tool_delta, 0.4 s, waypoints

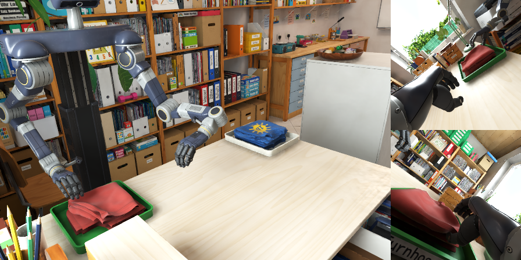R -474 644 947, 47 71 -53, 48 -71 -52, 56, tips 15 11 124, 21 82 125, 4 82 126, -13 82 122, -28 84 109. L -75 574 1050, -28 93 -25, 70 38 61, 27, tips 15 -26 124, 21 -67 125, 4 -68 125, -13 -68 122, -27 -70 109. Base. Camera 717, -2 38 92, 100 5 0

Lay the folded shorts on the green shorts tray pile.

R500504499500500500499t500500500i500499500m500500500r500501500l500500500 L500500500500500500499t500501500m499500500r500500500l500500500 B500500500
